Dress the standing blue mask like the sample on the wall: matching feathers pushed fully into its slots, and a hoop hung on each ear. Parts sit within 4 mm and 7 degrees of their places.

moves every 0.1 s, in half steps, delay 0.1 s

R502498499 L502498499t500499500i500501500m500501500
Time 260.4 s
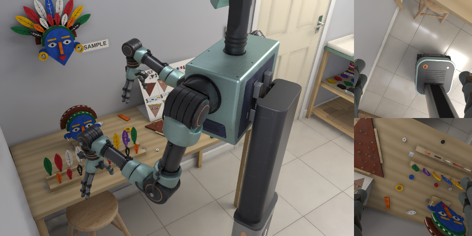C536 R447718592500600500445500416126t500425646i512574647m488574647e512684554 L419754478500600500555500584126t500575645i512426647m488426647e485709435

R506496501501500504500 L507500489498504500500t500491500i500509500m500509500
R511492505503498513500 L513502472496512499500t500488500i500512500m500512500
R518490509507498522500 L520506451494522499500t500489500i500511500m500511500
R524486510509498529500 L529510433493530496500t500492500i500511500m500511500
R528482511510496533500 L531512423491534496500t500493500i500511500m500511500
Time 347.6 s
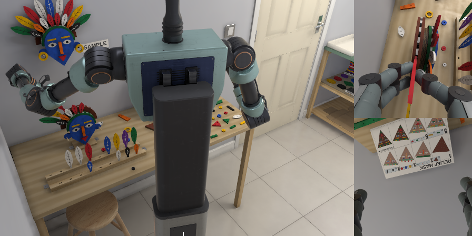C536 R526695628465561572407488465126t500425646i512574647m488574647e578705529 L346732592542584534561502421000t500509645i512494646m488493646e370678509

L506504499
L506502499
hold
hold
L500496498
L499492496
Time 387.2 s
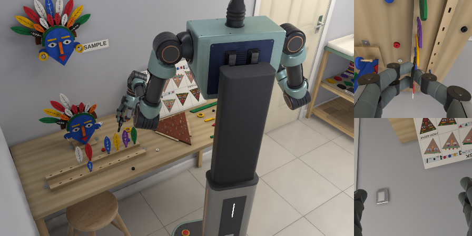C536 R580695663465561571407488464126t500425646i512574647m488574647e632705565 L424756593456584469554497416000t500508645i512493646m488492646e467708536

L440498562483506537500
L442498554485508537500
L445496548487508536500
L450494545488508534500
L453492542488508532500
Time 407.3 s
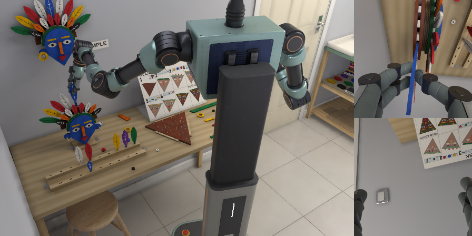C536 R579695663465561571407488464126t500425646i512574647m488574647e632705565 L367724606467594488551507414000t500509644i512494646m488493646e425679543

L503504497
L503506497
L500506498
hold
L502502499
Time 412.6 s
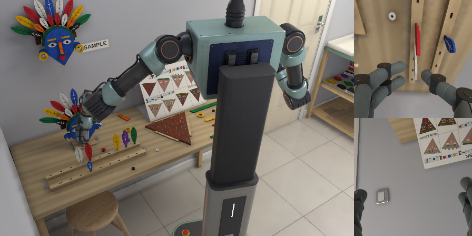C536 R579695663465561571407488464126t500425646i512574647m488574647e632705565 L381769557472594480553498415022t500520646i512481647m488481646e425677504

L484556480
L492542490
L499522498
hold
hold
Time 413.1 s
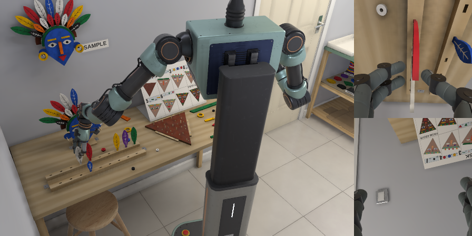C536 R579695663465561571407488464126t500425646i512574647m488574647e632705565 L377781554472594481553499415022t500520646i512481647m488481646e431685507

L502496499
hold
hold
hold
L500496500
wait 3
L500500498t500494500i500505500m500505500
L503502497
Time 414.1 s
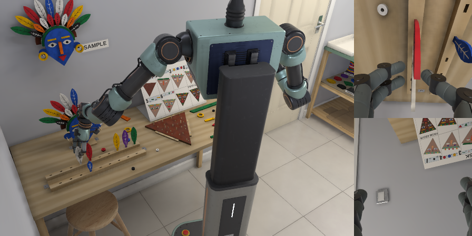C536 R579695663465561571407488464126t500425646i512574647m488574647e632705565 L377781554472594482553499415022t500520646i512481647m488481646e431685507

Lt500494500i500505500
L502500499t500494500i500505500m500505500
Lt500494500i500505500m500505500
Lt500494500i500505500m500505500
Lt500494500i500505500m500505500
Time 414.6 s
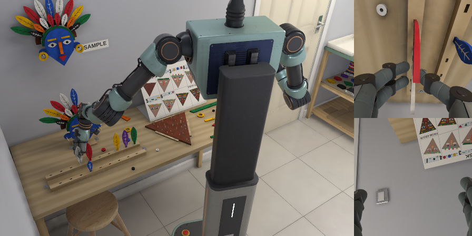C536 R579695663465561571407488464126t500425646i512574647m488574647e632705565 L377781554472594482553499415006t500511646i512488647m488488647e432686507

L502494499i500505500m500505500
L500474498t500496498i500503499m500503499
L500452500501500502500t500488493i500509495m500509495
L503430513499502504500t500481488i500515492m500514492
L507416532497502503500t500479488i500516492m500515492
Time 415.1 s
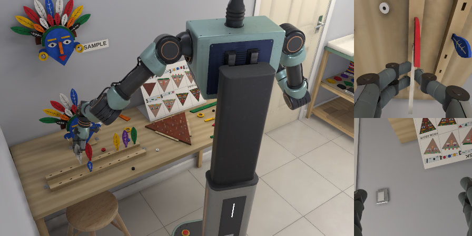C536 R579695663465561571407488464126t500425646i512574647m488574647e632705565 L377777554471594482553500415000t500508646i512491647m488491647e429682505

L508412553497500505500m500515493
L510414568496500507500
L515416574498502510500
L517412576498504510500
L519412573500504508500
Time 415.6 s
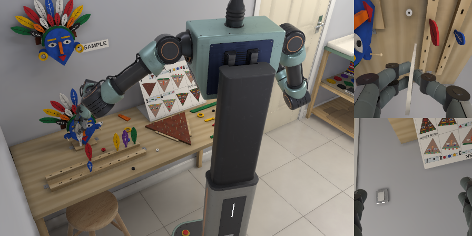C536 R579695663465561571407488464126t500425646i512574647m488574647e632705565 L379752571464591480551502414000t500507645i512491646m488491646e423677510

L520412569502504509500
L520410569502504511500
L518412568502504511500
L517412572502504509500
L513418573502504511500
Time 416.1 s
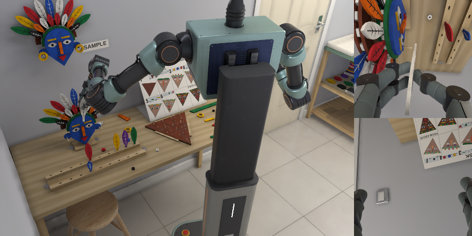C536 R579695663465561571407488464126t500425646i512574647m488574647e632705565 L384729590456588483548507412000t500507645i512491646m488491646e425682524

L503438571499502512500
L494464568495498511500
L483498564491496510500
L475524554489496510500
L477536536492496508500
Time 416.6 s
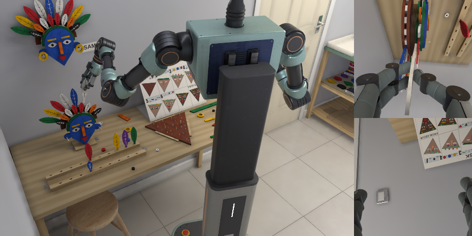C536 R579695663465561571407488464126t500425646i512574647m488574647e632705565 L382720609449583479548507412000t500507645i512491646m488491646e437689549

L483532519494498507500
L493520504
hold
hold
hold
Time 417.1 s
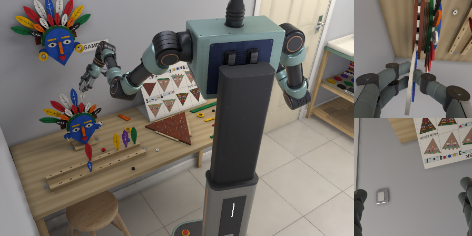C536 R579695663465561571407488464126t500425646i512574647m488574647e632705564 L379725613446581475549506413000t500507645i512491646m488491646e440690554

L500498498
hold
hold
L501502496
L501504494
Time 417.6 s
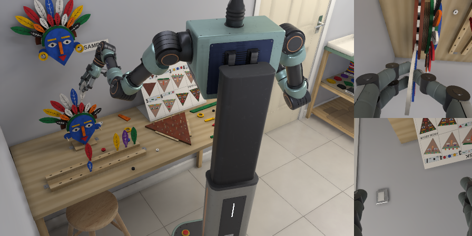C536 R579695663465561571407488464126t500425646i512574647m488574647e632705565 L378725613446581475549506413000t500507645i512491646m488491646e440690554

L501506494
L501504496
L500504498t500481490i500517492
L500504498
L501506496
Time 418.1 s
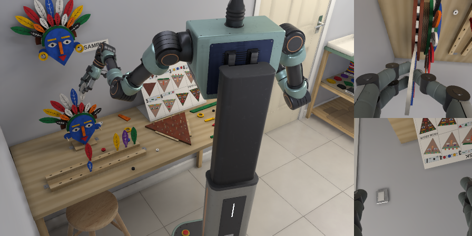C536 R579695663465561571407488464126t500425646i512574647m488574647e632705565 L378727612446581475549506413000t500507645i512492646m488491646e440690553

L499506496
hold
L499504496
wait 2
L500496498
L502490499
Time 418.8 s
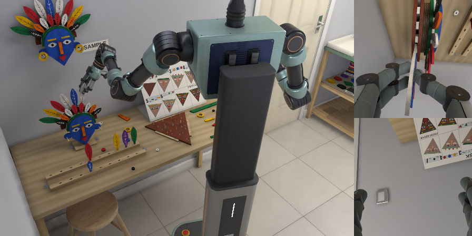C536 R580695663465561571407488464126t500425646i512574647m488574647e632705564 L378728612446580476549506413000t500507645i512492646m488491646e440690553

hold
L503496497500498500500
L503500497
L501502496
L499504496
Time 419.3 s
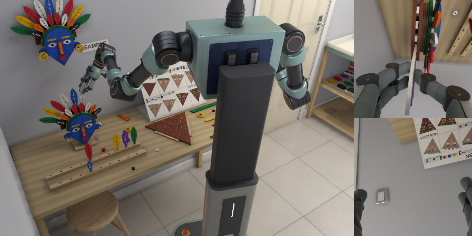C536 R579695663465561571407488464126t500425646i512574647m488574647e632705565 L378727612447581475550506413000t500507645i512492646m488491646e440690553

L499506496
hold
hold
hold
L500494498
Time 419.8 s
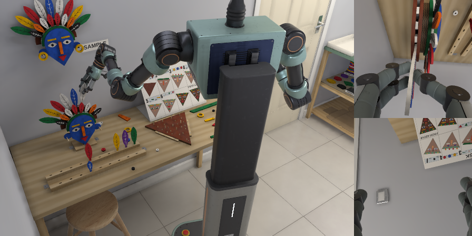C536 R580695663465561571407488464126t500425646i512574647m488574647e632705564 L378728612446581475549506413000t500507645i512492646m488491646e440690553

L504486499
L504484501
hold
hold
hold
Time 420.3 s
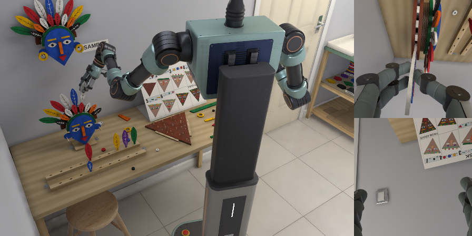C536 R579695663465561571407488464126t500425646i512574647m488574647e632705565 L379726612447581475550506413000t500507645i512492646m488491646e440690554

L500500498
hold
L500502498
L501504496
L499504496
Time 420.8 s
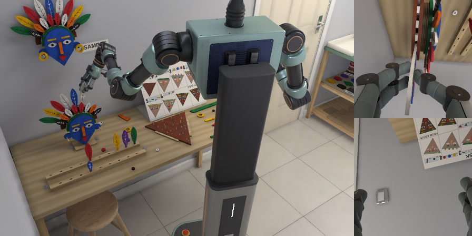C536 R579695663465561571407488464126t500425646i512574647m488574647e632705565 L379726612446581475549506413000t500507645i512492646m488491646e440690554

L499504496
L499504496
L501506496
L500504498
hold
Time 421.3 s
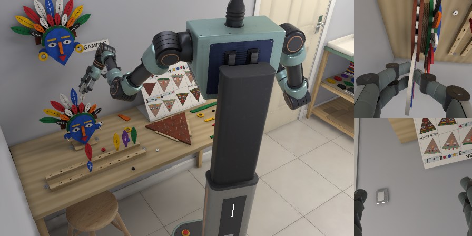C536 R580695663465561571407488464126t500425646i512574647m488574647e632705565 L378728612446581475549506413000t500507645i512492646m488491646e440690553

hold
hold
L500496498
L502490499
hold
